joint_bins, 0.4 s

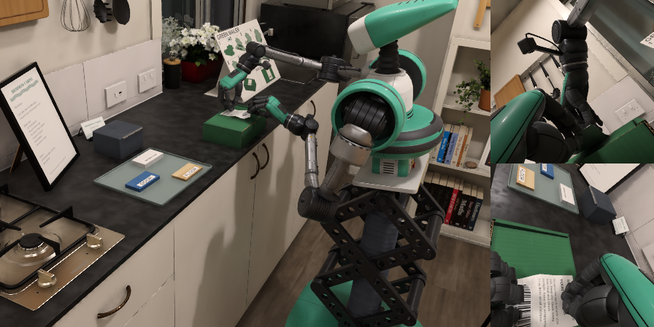R joints 84 29 -65 85 80 -72 -7, 576 -22 988, -2 -2 -100, 54 84 -3, 0, tips 14 41 124, 21 51 126, 4 50 124, -12 51 122, -28 52 110. L joints 22 13 -59 118 -76 -64 71, 492 -27 995, 93 3 -37, -37 0 -93, 0, tips 16 -42 123, 21 -52 125, 5 -54 124, -12 -50 120, -27 -51 109. Torso joints 232. Base. Camera -172 1481 1631, 37 -81 -46, -90 -44 6

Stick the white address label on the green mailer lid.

127 128 128 128 127 129 128 0 128 128 128 128 128 128 128 128 128 128 128 128 128 128 128 128 128 128 128 128 128 128 0 128 128 128 128 128 128 128 128 128 128 128 128 128 128 128 128 128 128 128
